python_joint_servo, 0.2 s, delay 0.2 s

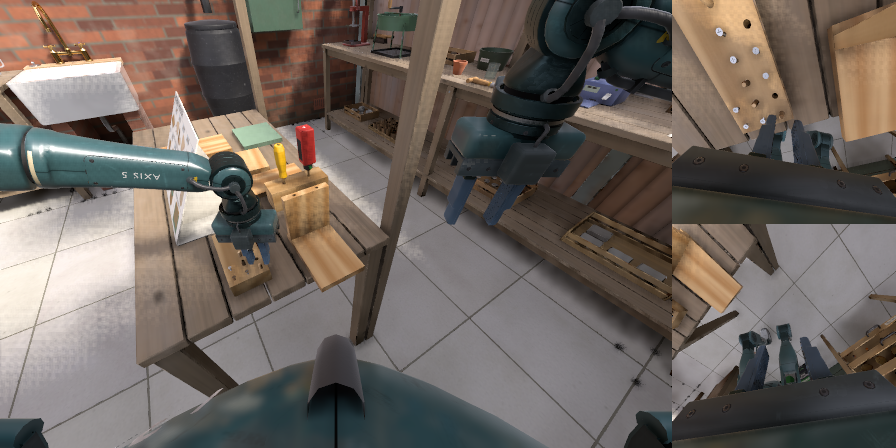R joints 111 51 -85 119 -67 101 -108, 358 -185 282, -1 1 -100, -1 -100 -1, 45. L joints 105 38 -120 105 -82 67 -118, 442 170 78, -2 -1 -100, 0 -100 1, 23. Torso joints 349. Base. Head 0 44. Camera 111 0 501, 72 0 -69, 0 -100 0
right.servo_j([1.932, 0.891, -1.478, 2.077, -1.175, 1.770, -1.891])
right.gripper.move(0.045)
left.servo_j([1.834, 0.666, -2.099, 1.830, -1.434, 1.174, -2.062])
left.gripper.move(0.023)
torso.move(0.349)
base.move(0.000, 0.000, 0.000)
head.move(0.000, 0.768)

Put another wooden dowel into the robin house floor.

left.servo_j([1.810, 0.668, -2.109, 1.820, -1.459, 1.152, -2.066])
left.gripper.move(0.020)
